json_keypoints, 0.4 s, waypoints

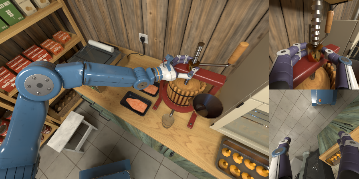R 547 -225 341, 0 0 -100, 0 100 0, 126, tips 0 -75 146, 12 74 147, -12 74 147. L 801 453 416, 100 7 -7, 7 -100 0, 34, tips 0 26 145, 12 -25 146, -12 -25 146. Camera 533 135 821, 1 55 -84, 97 -21 -13
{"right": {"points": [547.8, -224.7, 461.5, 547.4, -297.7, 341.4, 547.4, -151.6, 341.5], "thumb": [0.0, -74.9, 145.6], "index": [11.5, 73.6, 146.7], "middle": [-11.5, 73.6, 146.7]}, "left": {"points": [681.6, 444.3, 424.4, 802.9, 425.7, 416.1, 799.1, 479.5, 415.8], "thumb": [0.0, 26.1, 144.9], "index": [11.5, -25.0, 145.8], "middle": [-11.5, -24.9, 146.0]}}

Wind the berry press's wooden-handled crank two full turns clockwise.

{"right": {"points": [546.8, -224.7, 461.8, 546.7, -297.8, 341.8, 546.7, -151.7, 341.8]}, "left": {"points": [681.6, 476.0, 423.9, 795.8, 434.9, 415.6, 802.9, 474.1, 415.6], "thumb": [0.0, 20.3, 143.0], "index": [11.5, -20.8, 144.8], "middle": [-11.5, -19.7, 144.9]}}
